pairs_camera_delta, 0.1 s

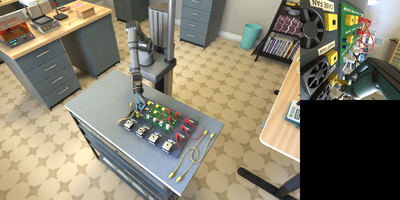R -72 74 1098, -42 91 3, 81 39 -44, 2, tips 13 28 104, 13 48 105, 6 38 53. Base. Camera 1758, -5 -68 -73

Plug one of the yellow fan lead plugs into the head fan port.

position x=+0 y=+2 z=+3 rotation rx=-0.1 ry=-0.2 rz=+0.3 grip=-2 thumb thumb_x=+0 thumb_y=+7 thumb_z=-2 index index_x=+1 index_y=-9 index_z=-3 middle middle_x=+0 middle_y=+0 middle_z=+0 | base forward=+0 left=+0 turn_left=+0.0
